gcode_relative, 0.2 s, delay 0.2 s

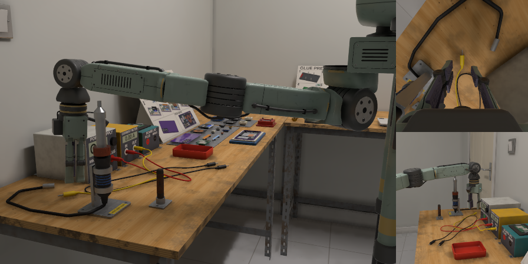R 826 370 821, 5 5 -100, 80 -60 0, 40. Base. Camera 156 1048 1121, 42 -88 -21, -90 -43 0

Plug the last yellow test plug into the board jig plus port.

G91 G1 X0.0 Y0.1 Z-4.1 A0.0 B0.0 C0.5 S21.6
